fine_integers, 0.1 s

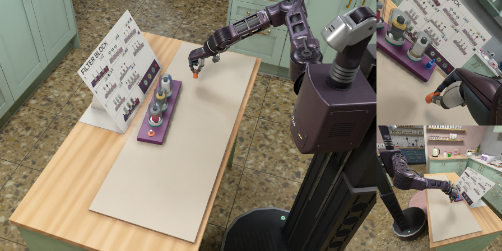R 329 -530 83, 0 0 -100, 92 -40 0, 0, tips 13 32 105, 14 47 106, 6 37 56, -8 34 51, -17 33 46. Base. Camera 562 750 1168, -11 -67 -74, -99 13 4
32866,-52994,8295,26279,17214,-19,0,1264,3154,10463,1359,4674,10570,564,3654,5614,-808,3382,5091,-1736,3295,4614,0,0,0

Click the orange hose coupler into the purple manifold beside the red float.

36014,-49952,11588,25331,18530,16,30,1431,4394,10052,1576,3429,10069,562,3652,5398,-813,3388,4975,-1731,3293,4478,-13,-3,1
